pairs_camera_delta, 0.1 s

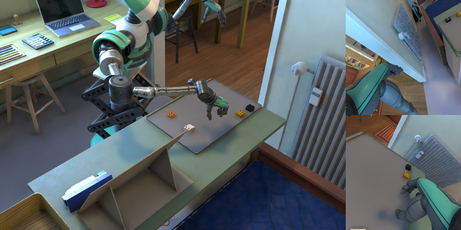R 195 3 1630, -2 77 64, 84 -34 43, 41, tips 15 19 124, 23 75 125, 6 74 125, -10 40 67, -21 39 59. L 234 -538 2066, -1 77 64, -92 -25 29, 96, tips 15 12 123, 21 -106 124, 4 -106 125, -13 -107 122, -28 -104 102. Base. Camera 1115, 1 -77 -64

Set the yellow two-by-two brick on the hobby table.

R: position x=+46 y=-16 z=+25 rotation rx=+0.0 ry=-3.8 rz=-3.5 grip=+1 thumb thumb_x=+0 thumb_y=+0 thumb_z=+0 index index_x=+0 index_y=+0 index_z=+0 middle middle_x=+0 middle_y=+0 middle_z=+0 ring ring_x=+0 ring_y=+1 ring_z=-1 little little_x=+0 little_y=+0 little_z=+0 | L: position x=+0 y=+0 z=+0 rotation rx=-0.1 ry=+0.0 rz=+0.0 | base forward=+0 left=+0 turn_left=+0.0
